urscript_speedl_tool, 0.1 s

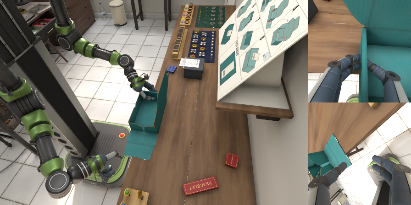R -235 752 314, 41 83 38, -61 56 -56, 59, tips 0 -39 146, 12 38 146, -12 37 147. L -70 750 696, 68 71 -19, -27 0 -96, 4, tips 0 16 144, 12 -5 146, -12 -4 146. Base. Camera 1581, -7 76 65, 100 9 0

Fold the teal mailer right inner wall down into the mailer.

speedl(in_tool([-0.007, 0.070, 0.115, 0.00, 0.00, 0.00]), a=5) # right
rq_move(135) # right
set_thumb([0.000, 0.000, 0.000]) # right
set_index([0.000, 0.000, 0.000]) # right
set_middle([0.000, 0.000, 0.000]) # right
speedl(in_tool([0.000, 0.000, 0.000, 0.00, 0.00, 0.00]), a=5) # left
rq_move(255) # left
set_thumb([0.000, 0.000, 0.000]) # left
set_index([0.000, 0.000, 0.000]) # left
set_middle([0.000, 0.000, 0.000]) # left
set_base([0.000, 0.000, 0.00])
